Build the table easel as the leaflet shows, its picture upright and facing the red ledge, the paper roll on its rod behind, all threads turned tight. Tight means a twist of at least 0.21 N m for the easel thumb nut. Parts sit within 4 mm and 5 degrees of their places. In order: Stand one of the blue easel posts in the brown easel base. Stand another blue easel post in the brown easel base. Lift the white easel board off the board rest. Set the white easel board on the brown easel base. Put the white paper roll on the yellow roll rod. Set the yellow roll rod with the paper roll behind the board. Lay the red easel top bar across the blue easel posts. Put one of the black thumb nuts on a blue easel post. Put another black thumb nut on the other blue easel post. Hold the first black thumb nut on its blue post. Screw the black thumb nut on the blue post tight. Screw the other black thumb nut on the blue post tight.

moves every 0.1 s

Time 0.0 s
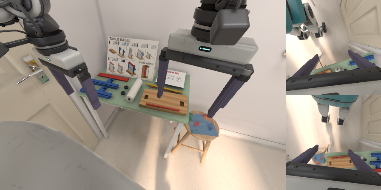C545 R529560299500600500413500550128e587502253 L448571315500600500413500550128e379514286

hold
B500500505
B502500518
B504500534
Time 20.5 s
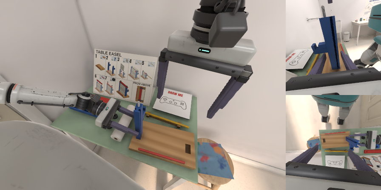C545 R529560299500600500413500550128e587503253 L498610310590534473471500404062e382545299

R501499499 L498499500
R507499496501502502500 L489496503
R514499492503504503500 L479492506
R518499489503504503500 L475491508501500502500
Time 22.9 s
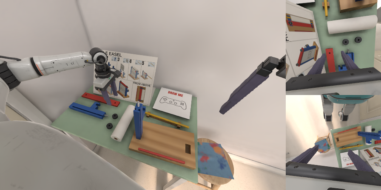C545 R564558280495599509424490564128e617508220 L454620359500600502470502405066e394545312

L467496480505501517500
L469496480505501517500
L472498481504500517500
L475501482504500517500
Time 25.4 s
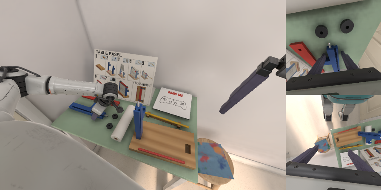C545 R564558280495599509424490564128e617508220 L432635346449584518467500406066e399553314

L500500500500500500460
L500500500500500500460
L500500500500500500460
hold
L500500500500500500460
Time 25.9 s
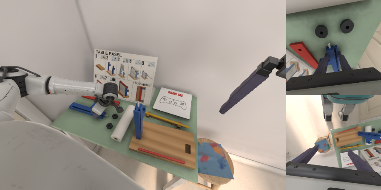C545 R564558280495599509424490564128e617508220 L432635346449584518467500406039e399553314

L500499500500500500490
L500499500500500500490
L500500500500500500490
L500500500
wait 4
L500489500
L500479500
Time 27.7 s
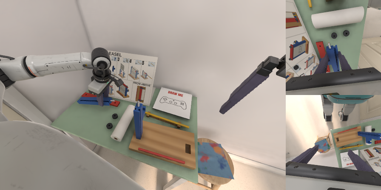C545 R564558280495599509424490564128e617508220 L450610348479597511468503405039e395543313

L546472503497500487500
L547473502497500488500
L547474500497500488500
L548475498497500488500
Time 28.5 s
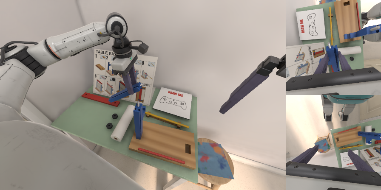C545 R564557280495599509424491564128e617508220 L492587346515599501469505405039e413541325

L548478485496500488500e520494509
L547479482496500489500e520495508
L546481478497501489500
L545483475497500488500
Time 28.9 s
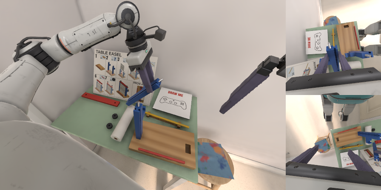C545 R564557280495599509424490564128e617508220 L513578338532595495470505405039e422540328

L544484472496500487500
L542485469496500487500
L540488465496500487500
L538490462495501487500
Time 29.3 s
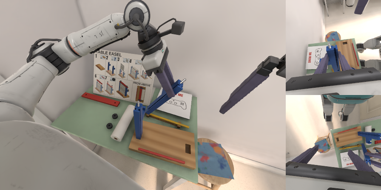C545 R564558280495599509424490564128e617508220 L532572324549586490471505404039e429542330

L535493460495501487500
L532496457494500486500
L528501456494500485500e501516499
L524505458494500484500
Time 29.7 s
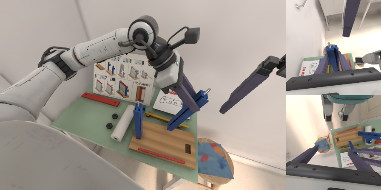C545 R564557280495599509424490564128e617508220 L546570306566573483471503404039e432548330

L517509466493500485500
L511510476494500487500
L505511487495500491500
L502511494497500494500
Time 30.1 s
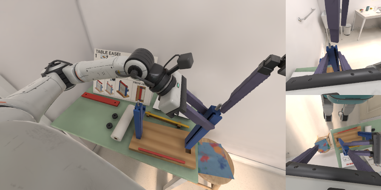C545 R564557280495599509424490564128e617508220 L552574294579557477472500404039e429557328

L501512498499500497500
L500511499
L499506500500500500500
L499502500
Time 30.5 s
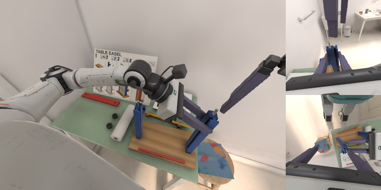C545 R564557280495599509424490564128e617508220 L552578294581554476472500404039e427561326

hold
L500500500
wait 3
L500502500500500499500
L501504500
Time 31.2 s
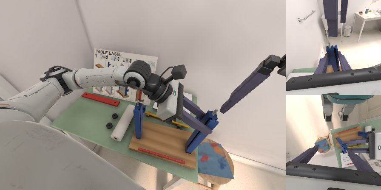C545 R564557280495599509424490564128e617508220 L552579294581554476472500404039e426561326

L501505500500500499500
L500504500
L499503500
L499503500
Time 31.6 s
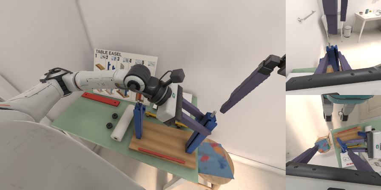C545 R564557280495599509424490564128e617508220 L552581294581553477472500404039e426562326

L500503500
L500503500
L500502500
L500503500
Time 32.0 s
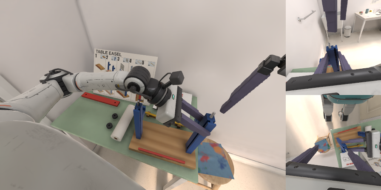C545 R564557280495599509424490564128e617508220 L552582294581553477472500404039e426563325

hold
hold
hold
R500502501498504502500 L500503499
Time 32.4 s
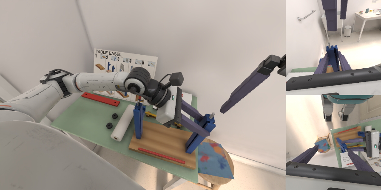C545 R564557280495599509424490564128e617508220 L552583294581553477472500404039e426563325

R500504503495508504500 L500507499
R500506506493510507500 L500509500
R499506507492512508500 L500508500
R499506507491513508500 L500506500
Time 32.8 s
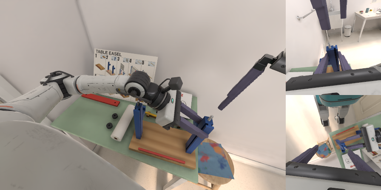C545 R564559282487599501435491576128e617510223 L552586294581553477472501404039e425565324

R499506507491513508500 L500504500500500500523
R499506508491513508500
R499506509491513509500
R499506510492513509500
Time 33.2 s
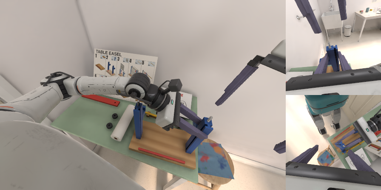C545 R563562286473596491453495588128e616514228 L552587294581553477472501404039e425565324

R499505510492513508500e499504506
R499504510492513508500
R499504511491514508500
R499505512491513508500
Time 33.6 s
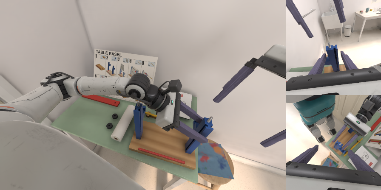C545 R563564290459590485472503596128e616517231 L552588294581553477472501404062e425566324

R499505513492513508500
R499505513492513508500
R499504513491513509500 L499499500
R499505514491513509500 L496497501
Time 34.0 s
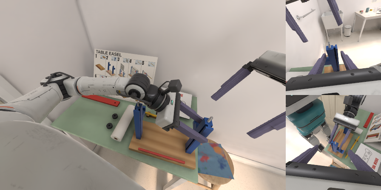C545 R562566296444581483490514599128e615522235 L552588294581553477472501404062e425565324

R499505515492513508500 L492495502
R499505515492514508500 L491494502
R499505516491514508500 L491493502
R500505517491513508500 L491494503
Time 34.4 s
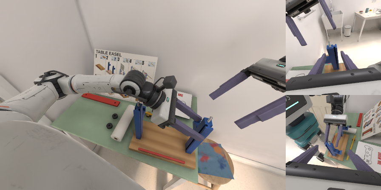C545 R562569303431571486508527596128e614527238 L548585295581553477472501404062e421563324

R501505517492513508500 L491495503
R501506517492513508500 L493495502
R501506518492513509500 L494495501
R501507519492513509500 L495497502
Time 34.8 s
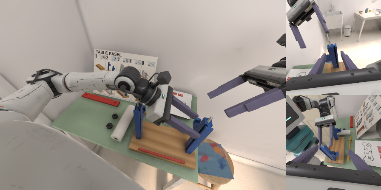C545 R563571310420560492522541588128e612533241 L545583296581553477472501404062e417561323

R501508519491513508500 L496498501
R502508519491514508500 L498498501
R502508520491514508500 L499499501
R503509520492513508500
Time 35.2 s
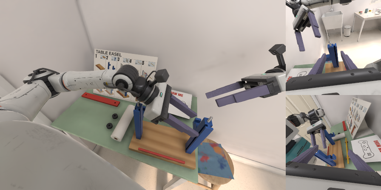C545 R563574319413549501533557576128e610539244 L544582296581553477472501404062e416561323

R503511520492513508500 L499500500
R504511520491514508500
R504512520491514508500
R505513520492513509500
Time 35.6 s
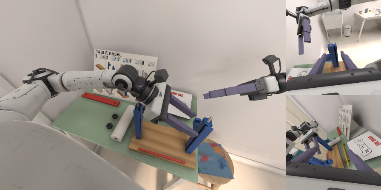C545 R565579328409539514539570560128e608545246 L544582296581553477472501404062e416561323

R505514520492513509500
R505514520491513508500
R506515520491514508500
R506517519491514508500
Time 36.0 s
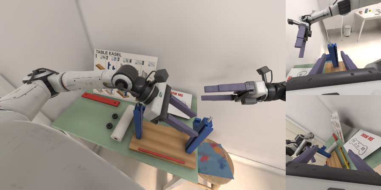C545 R567586336408529527539582542128e605552248 L544582296581553477472501404062e416561323

R507518519492513508500
R507518518492513508500
R506519517491514508500
R507521515491514508500
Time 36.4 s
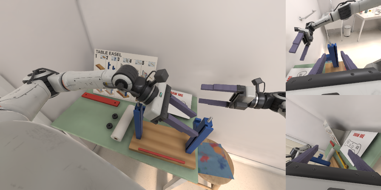C545 R570594344412522542534591522128e602559248 L544582296581553477472501404062e416561322

R507521514492513508500
R506521513492513508500
R505521511491513508500e504510491
R505519508492512507500
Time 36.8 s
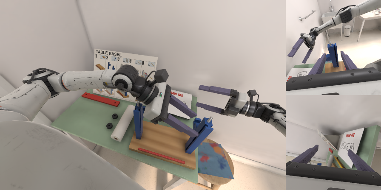C545 R573603350419518556524597504128e602565246 L544582296581553477472501404062e416561323

R504516506493510506500
R503514503495508505500
R501511502497505503500
R501511500499503501500
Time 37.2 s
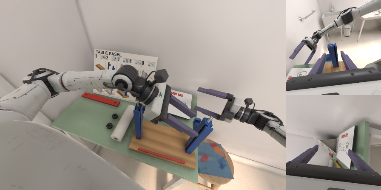C545 R574610351425517564517598493128e604569242 L544582296581553477472501404062e416561323

R500510500
R500507500500500500500
hold
hold
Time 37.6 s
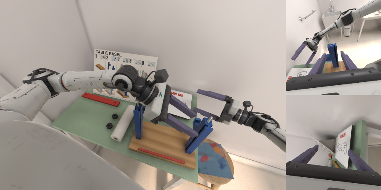C545 R574612351426517565516598493128e602570243 L544582296581553477472501404062e416561322

hold
hold
R499508500
R498514500
R497514500
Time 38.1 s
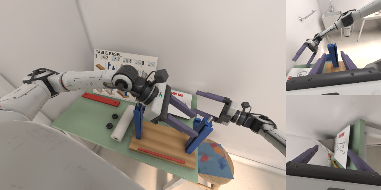C545 R573616351426517565517598493128e600572244 L544582296581553477472501404062e416561323

R497510500
R495507501
R491503503
R489501505
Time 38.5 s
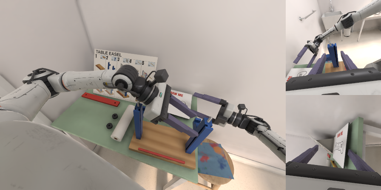C545 R571619352426517565517598493128e597574245 L544582296581553477472501404062e416561323

R487501505
R487501505
R489501504
R492501503
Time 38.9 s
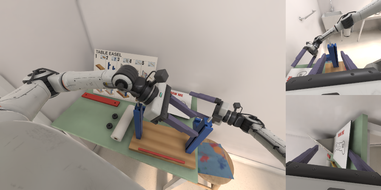C545 R566619354426517565517598493128e597574246 L544582296581553477472501404062e416561323

hold
hold
R498501501500500500460
R498501501500500500460
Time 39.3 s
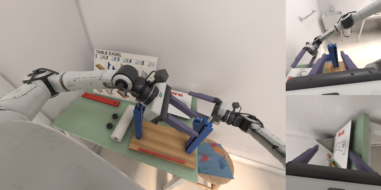C545 R566619354426518565517598493127e597574246 L544582296581553477472501404062e416561323

R498501500500500501460
hold
R499501500501500501460
R501498501501500500460
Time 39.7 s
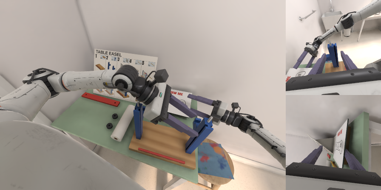C545 R565619354426517565517598493085e596574246 L544582296581553477472501404062e416561322

R501499500500500500460
R500499500500500500460
R500500500500500500460
R500500500500500500475
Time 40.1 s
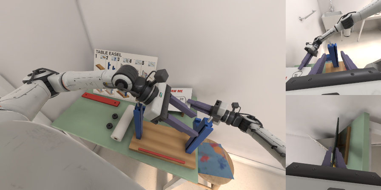C545 R565619354426517565517598493008e596574246 L544582296581553477472501404062e416561323

hold
hold
hold
hold
hold
